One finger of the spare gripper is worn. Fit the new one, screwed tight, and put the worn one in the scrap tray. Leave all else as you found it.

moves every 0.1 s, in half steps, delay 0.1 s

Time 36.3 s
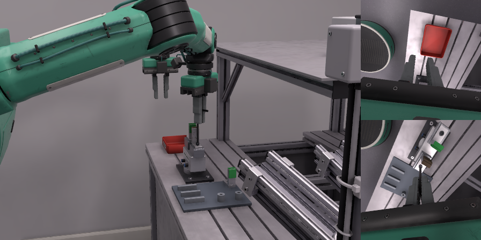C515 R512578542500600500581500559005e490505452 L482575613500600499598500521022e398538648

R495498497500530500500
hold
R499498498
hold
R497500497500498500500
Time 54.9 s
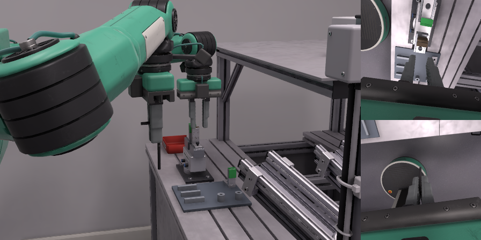C515 R487564448500600500528500404005e465523359 L511581543500600500598500521022e449540610

hold
hold
hold
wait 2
L497498503
R497498505 L497498505
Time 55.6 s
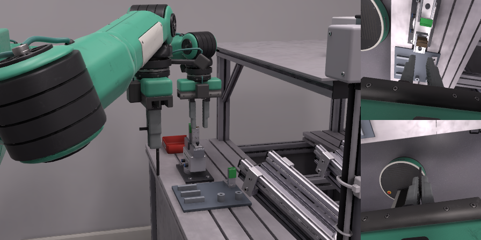C515 R487564447500600499527499404005e465523358 L511581543500600500598500521022e449540610

L497498505
hold
hold
hold
L495514504500522500496
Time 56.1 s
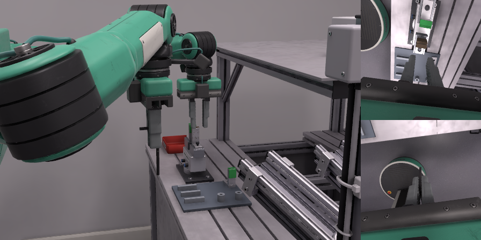C515 R487564448500600499527499404005e465523359 L511581543500600500598500521022e449540611

L493530504500542500500
L491542507500548500500
L493542504500542500500e497516503
L495538504500526500500
L496530501500510500500
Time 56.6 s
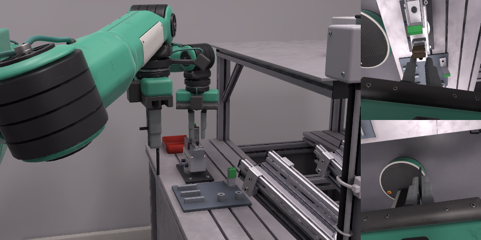C515 R487564448500600499527499404005e465523359 L510591544500600500599500487018e448544612

L496520501
L498506501500500500489
hold
hold
hold
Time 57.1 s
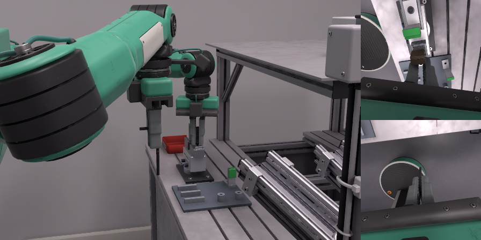C515 R487564448500600499527499404005e465523359 L510593544499600500599501486009e448546612

L498498501499496498500
L498498501499480498500
L496498501500462500500
L496498501500448500500
L498498501500440500500e501502498
L498498501500444500500
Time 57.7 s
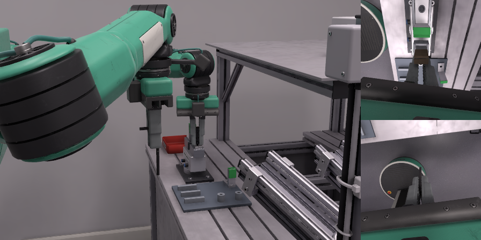C515 R487564448500600499527499404005e465523359 L510593544500600500599500515009e447547612

L498498501500454500500
L496496501500470500500
L497494503500484500500
hold
L498496501
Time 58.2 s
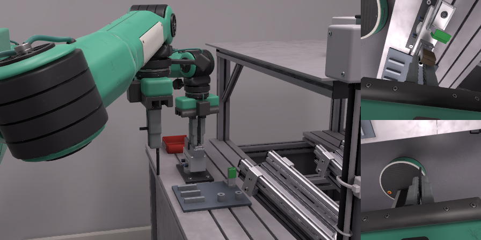C515 R487564448500600499527499404005e465523359 L510593544500600500590500544009e447547612

hold
hold
L498482501
L502470493
L521484463500506500500
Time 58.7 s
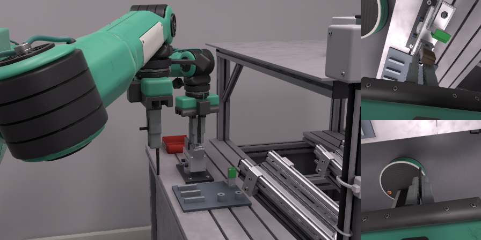C515 R487564448500600499527499404005e465523359 L510590544500600500590500544009e448545611

L541510431500512500500e544500432
L553530407500518500500e552508409
L558536401499520498500e552512396
L558538401499518498500e548510389
R496498501 L556536404499518498500
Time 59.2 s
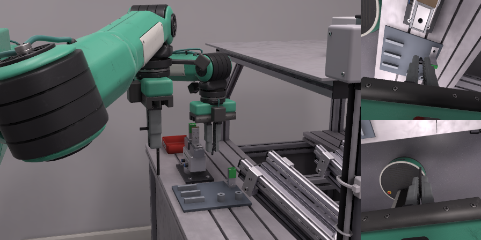C515 R487565447500600499527499404005e465523359 L522595524499600500595501532009e460547589

L549534414499516498500
L539532429499514498500
L525532456499508498500
L511532480499504498500
L501522498
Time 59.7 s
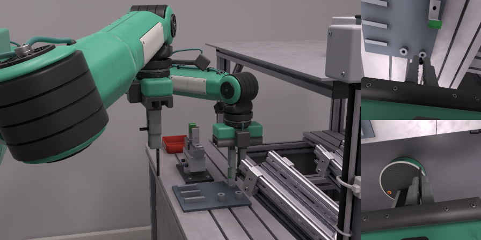C515 R487565447500600499527499404005e465523359 L533605506499600500598501522009e465550569

hold
hold
L498498501
L498500501
L500506500
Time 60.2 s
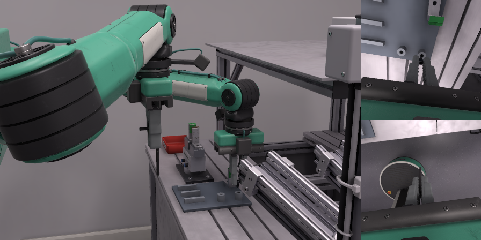C515 R487565447500600499527499404005e465523359 L533607506500600500598500521009e465551569

L502514499
L502518499
L498516501
L499514502
L499514502
